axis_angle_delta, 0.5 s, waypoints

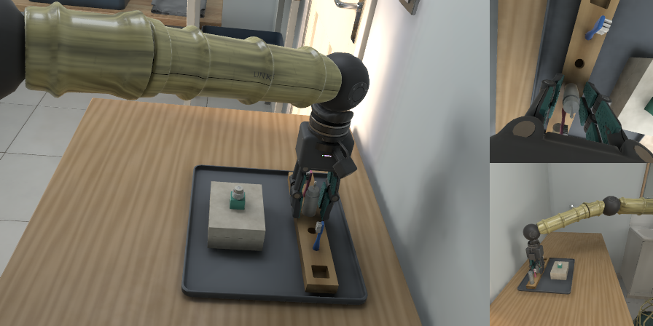R 948 192 45, -1 0 -100, -98 -18 1, 38. Base. Camera 885 -496 582, -7 82 -57, 98 15 10

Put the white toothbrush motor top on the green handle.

position: 0.0 0.0 0.0; rotation: 0.46 0.28 -0.84 0.5; gripper: 0.0
